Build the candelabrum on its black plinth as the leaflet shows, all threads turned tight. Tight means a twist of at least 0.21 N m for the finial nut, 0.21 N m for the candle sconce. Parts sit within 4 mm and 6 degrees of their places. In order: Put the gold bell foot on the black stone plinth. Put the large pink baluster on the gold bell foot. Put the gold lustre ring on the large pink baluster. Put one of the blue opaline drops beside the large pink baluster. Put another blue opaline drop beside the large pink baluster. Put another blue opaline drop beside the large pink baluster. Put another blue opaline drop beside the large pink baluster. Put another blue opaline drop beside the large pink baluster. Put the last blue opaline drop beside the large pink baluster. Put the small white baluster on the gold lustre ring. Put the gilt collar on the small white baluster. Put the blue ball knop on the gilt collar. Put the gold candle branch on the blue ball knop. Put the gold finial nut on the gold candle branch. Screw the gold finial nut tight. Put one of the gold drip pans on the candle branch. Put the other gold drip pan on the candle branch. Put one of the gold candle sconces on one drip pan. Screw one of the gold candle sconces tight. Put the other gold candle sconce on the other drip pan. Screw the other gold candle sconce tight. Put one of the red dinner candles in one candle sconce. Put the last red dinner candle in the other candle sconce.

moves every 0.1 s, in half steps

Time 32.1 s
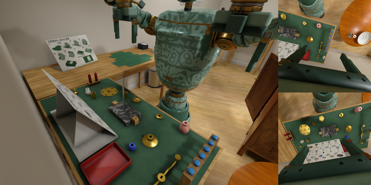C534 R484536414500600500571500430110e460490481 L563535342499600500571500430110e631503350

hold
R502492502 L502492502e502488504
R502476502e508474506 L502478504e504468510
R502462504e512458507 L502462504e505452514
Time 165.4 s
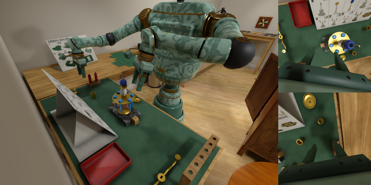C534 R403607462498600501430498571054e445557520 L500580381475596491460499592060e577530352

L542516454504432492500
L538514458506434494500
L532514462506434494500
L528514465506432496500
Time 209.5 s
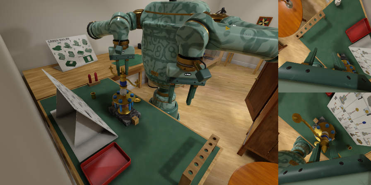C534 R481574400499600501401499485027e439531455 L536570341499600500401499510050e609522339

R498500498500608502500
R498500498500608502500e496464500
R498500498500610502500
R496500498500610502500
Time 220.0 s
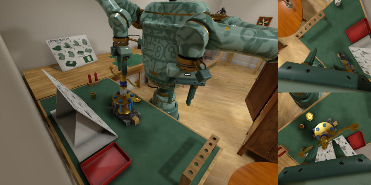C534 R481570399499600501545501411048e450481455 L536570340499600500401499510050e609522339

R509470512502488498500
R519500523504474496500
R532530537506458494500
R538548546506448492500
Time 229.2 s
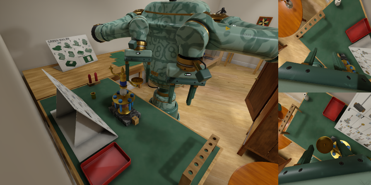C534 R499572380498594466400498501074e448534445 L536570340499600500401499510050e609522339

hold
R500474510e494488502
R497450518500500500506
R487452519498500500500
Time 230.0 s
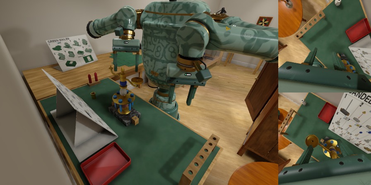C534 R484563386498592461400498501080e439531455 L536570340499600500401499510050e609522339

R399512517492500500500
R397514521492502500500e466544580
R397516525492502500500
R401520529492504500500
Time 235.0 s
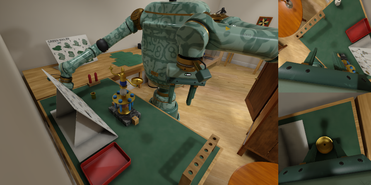C534 R379634428475594478429498571052e435562495 L536570340499600500401499510050e609522339

R516434507500488500500
R531436515502478498500
R541438520502470496500
R547436524502466496500
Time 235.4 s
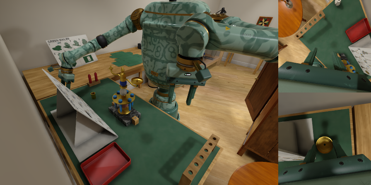C534 R385620431479594475420498560052e433557506 L536570340499600500401499510050e609522339

R551434524504464498500
R557434521504462498500
R563434515504462496500
R572432508502464496500
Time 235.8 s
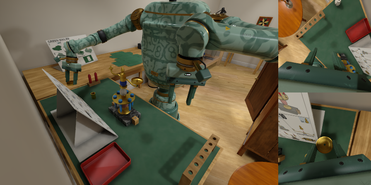C534 R397606436487595473406498535052e431551517 L536570340499600500401499510050e609522339

R580432500502466498500
R588432494502466498500
R592436488502466498500
R591438484500468498500
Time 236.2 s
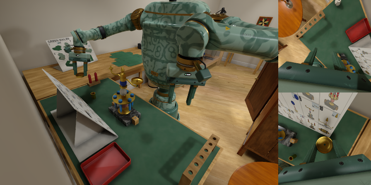C534 R415592435495596472401498511052e430545521 L536570340499600500401499510050e609522339

R593440483500468498500
R595440483500466498500
R591444484498464498500
R587448486498464498500
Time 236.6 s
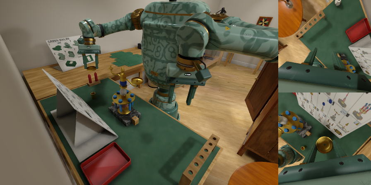C534 R433581431501596471401498489052e428542517 L536570340499600500401499510050e609522339

R585450486498462498500
R582452488498464496500
R574456490498466496500
R564462491498470498500
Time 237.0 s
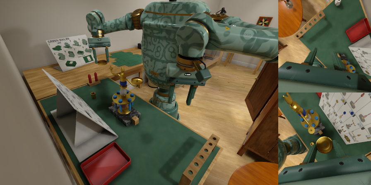C534 R452569428512595471408499460052e426539510 L536570340499600500401499510050e609522339

R544474494498480498500
R524486497498488498500
R510494500
R504496500
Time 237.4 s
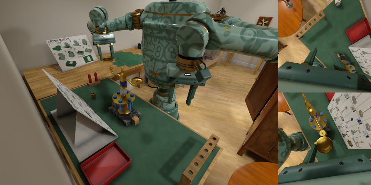C534 R458566427516595472413500451052e425538506 L536570340499600500401499510050e609522339

hold
hold
hold
R515500479
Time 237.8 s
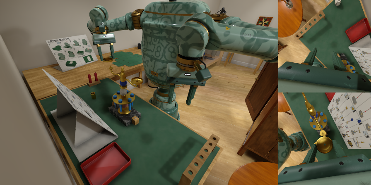C534 R459566427516595472413500451052e425538506 L536570341499600500401499510050e609522339

R526502459
R526504459498500500500
R521508469
R511514485
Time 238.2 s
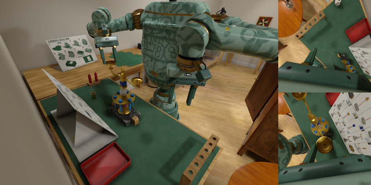C534 R464567418516594471413499451052e425539496 L536570340499600500401499510050e609522339

R504518498
R500512502
hold
R502500500
hold
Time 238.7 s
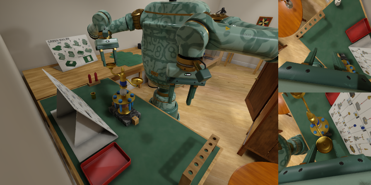C534 R464570418516594471413499451052e426541496 L536570340499600500401499510050e609522339

hold
R502504500
R502508500
R502508502
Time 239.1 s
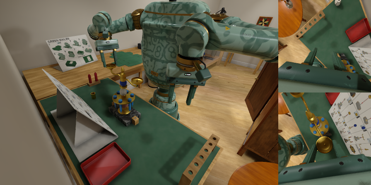C534 R464571418516594471413499451052e426542496 L536570340499600500401499510050e609522339

R502506502500500498522
R502504500
R500500500500500500500
hold
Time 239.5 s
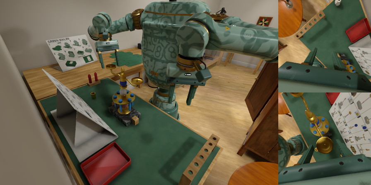C534 R464572418516594471413500451074e426543496 L536570340499600500401499510050e609522339

hold
hold
R498476508
R495454514500500500482
R491458522502498502500
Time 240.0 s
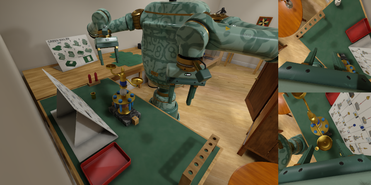C534 R463567420516594471413500451070e425539497 L536570340499600500401499510050e609522339

R489476531506496504500
R488508547510494506500
R489540561512492507500
R497562564514490509500
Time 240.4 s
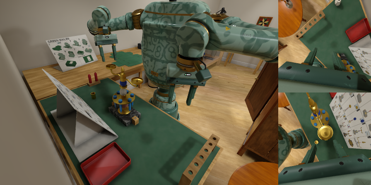C534 R461568430513597478415499447056e425537504 L536570340499600500401499510050e609522339

R509576558516490509500
R524586543514490509500
R537588526510492508500
R543590520508494506500e522562495
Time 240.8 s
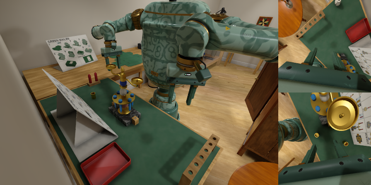C534 R466586439508599488420500441056e427545508 L536570340499600500401499510050e609522339

R543590520506494506500e528566495
R541588516506492506500
R541588512508490508500
R536584508510488510500
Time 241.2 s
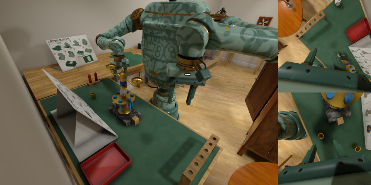C534 R475607443504600495424500435056e434559506 L536570340499600500401499510050e609522339

R530574507510486510500
R520548503506490506500
R510524502502496504500
R504510500
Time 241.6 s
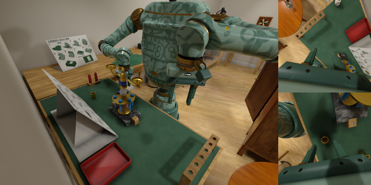C534 R479618444499600501428500430056e438566502 L536570340499600500401499510050e609522339

R502502500500498500500
hold
R500500500
hold
hold
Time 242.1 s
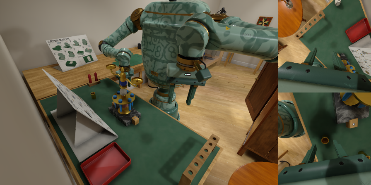C534 R480619443499600501429500429056e438566502 L536570340499600500401499510050e609522339

R498526500
R498552500
R498560502500502500500
R500556502
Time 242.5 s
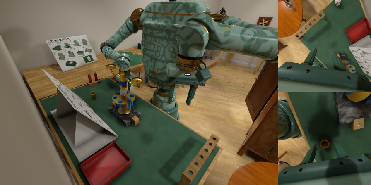C534 R479628444499600501429500430056e441570504 L536570340499600500401499510050e609522339

R500538500e519520511
R500516500500500500460
R500504500500500500460
R500502500498500500460
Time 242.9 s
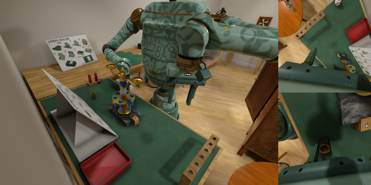C534 R479633443499600501429500430029e444573505 L536570340499600500401499510050e609522339

R500500502498500500472
hold
hold
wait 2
R502476500
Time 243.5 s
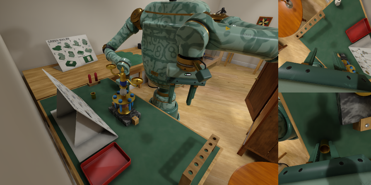C534 R479633444499600500429500430029e444573506 L536570340499600500401499510050e609522339

R506448496502500500500
R519434481504500502500
R534432464504498504500
R546430454506498506500
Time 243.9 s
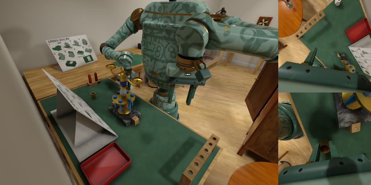C534 R483621439498600502429500430029e441569495 L536570341499600500401499510050e609522339

R552428449506500506500
R547426446506500504500
R543422446506500504500
R536418448504500504500
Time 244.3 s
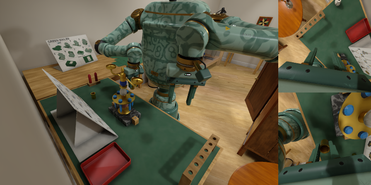C534 R492607429494600506429500430029e441558469 L536570340499600500401499510050e609522339

R526416449
R516414449502500500500e511426433
R510412451e511426445
R506410452500498500500e510422455
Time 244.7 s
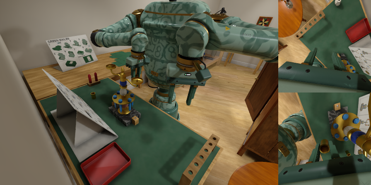C534 R497586416493599508429501430029e443540453 L536570340499600500401499510050e609522339

R504412452e512424461
R503418446
R505424438498500498500
R508440424496500496500
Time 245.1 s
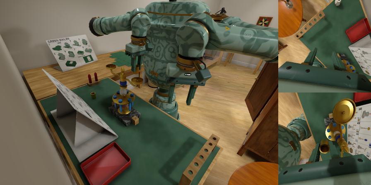C534 R498567404493599508429501430029e447525445 L536570340499600500401499510050e609522339

R512458413494500494500
R512482413492500494500
R510498421490500494500
R507504448492500494500
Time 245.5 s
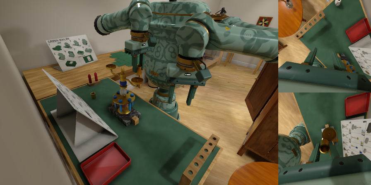C534 R500562385498600504429501429029e457524437 L536570340499600500401499510050e609522339

R503506472
R501504488
R500502498498500500500
R500500500
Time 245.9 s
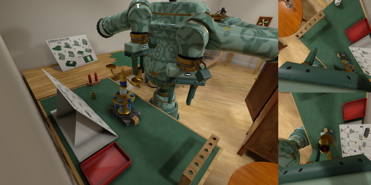C534 R500563381499600501429500429029e459526435 L536570340499600500401499510050e609522339

hold
hold
hold
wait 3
R496508498
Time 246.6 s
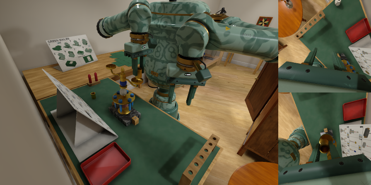C534 R500563380499600501429500429029e459526435 L536570340499600500401499510050e609522339

R492516496498502502500
R494518498
R498514500e502524504
R500508502e502516502
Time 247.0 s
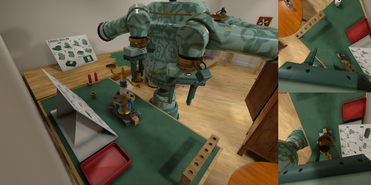C534 R499567380498600500429499430029e459530436 L536570340499600500401499510050e609522339

hold
hold
R500504502500516500500
R500504502500536500500
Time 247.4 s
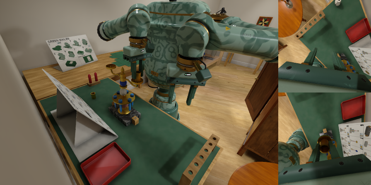C534 R499567380498600500423499436029e459530436 L536570340499600500401499510050e609522339

R500504502500566500500
R500504502500594500500
R500504502500604500500
R500504502500606500500
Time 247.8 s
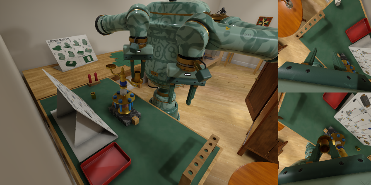C534 R499567380499600500400499501029e457523436 L536570340499600500401499510050e609522339

R500504502502610500500
R500504502502608500500
R500504502500608500500e500466502
R500504502500608500500
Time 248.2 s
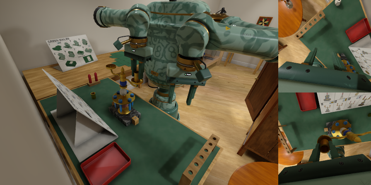C534 R499567380498600500433499574028e456514437 L536570340499600500401499510050e609522339

R502504502500608500500
R502504504500608500500
R502504504500608500500
R502504504500608500500
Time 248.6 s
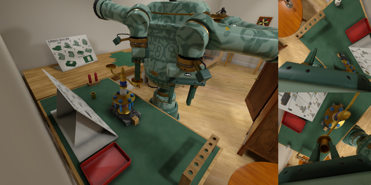C534 R499567380498600500508500600028e457505438 L536570340499600500401499510050e609522339

R504504502500608500500
R504504502500608500500
R504504502500608498500
R504504502500608500500
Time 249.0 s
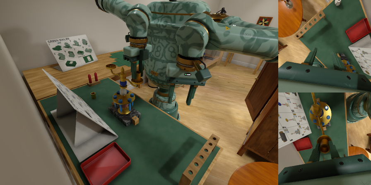C534 R499567380498600500579501561029e461497438 L536570340499600500401499510050e609522339

R504506502500608500500
R504506502500608500500
R504506502500608500500e516478501
R504506502500608500500e504500498
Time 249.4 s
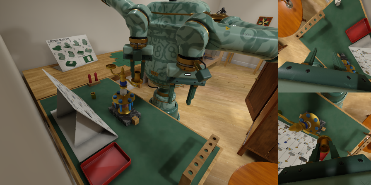C534 R499567380498600501599502484028e465489439 L536570340499600500401499510050e609522339

R504506502500608500500e502502498
R504506500498606500500e502498500
R504506500500596500500e504500498
R504506500500584500500e500506498
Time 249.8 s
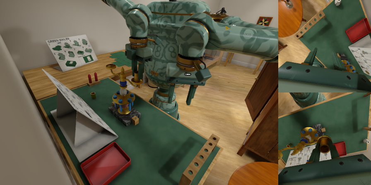C534 R499567380498600500560501420028e465489438 L536570341499600500401499510050e609522339

R504506500500578500500e496510498
R504506500500576500500
R504506500498568500500
R504504500500554500500
